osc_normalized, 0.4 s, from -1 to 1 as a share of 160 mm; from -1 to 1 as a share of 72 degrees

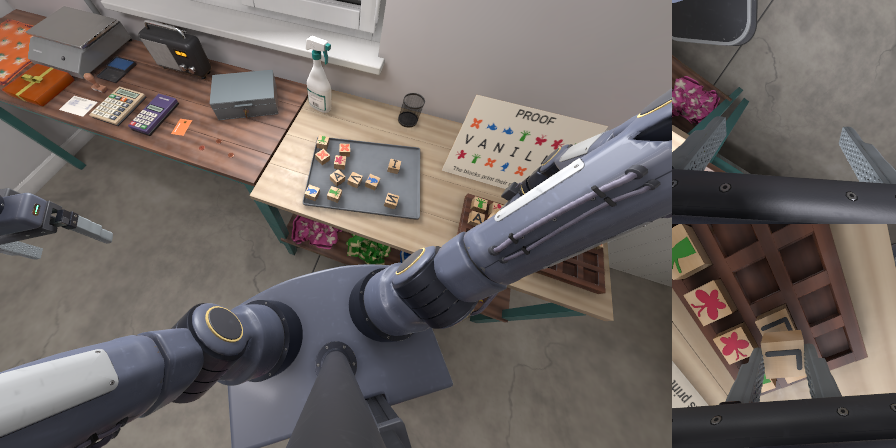R 208 -541 85, 0 0 -100, -58 82 0, 36. L 289 412 294, 0 0 -100, 0 100 0, 110. Base. Head -14 66. Camera 29 -15 709, 40 -10 -91, -25 -97 0

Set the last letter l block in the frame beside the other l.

[-0.204, -0.296, -0.066, 0.003, 0.000, 0.201, 0.45, -0.002, -0.002, 0.002, 0.000, 0.000, 0.000, -1.00, 0.000, 0.000, 0.000, 0.000, 0.000]
